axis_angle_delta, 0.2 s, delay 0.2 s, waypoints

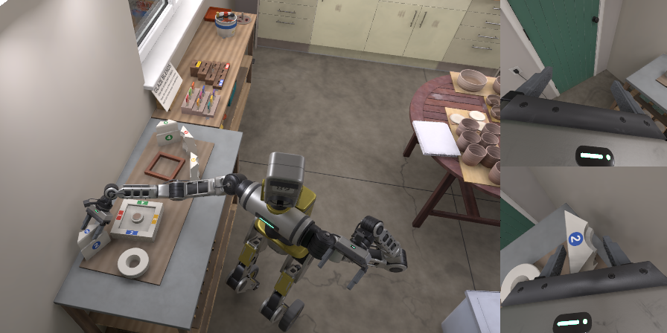R 563 -630 140, 77 4 -64, 4 -100 -1, 70. L 183 335 462, 93 -4 -36, -14 -96 -25, 110. Base. Camera 808 424 1613, -52 -40 -75, -64 76 4

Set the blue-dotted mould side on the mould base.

right position: 0.2 0.0 -0.4; rotation: -0.46 0.51 -0.73 0.8
left position: 0.0 0.0 0.0
base: 0.0 0.0 0.0
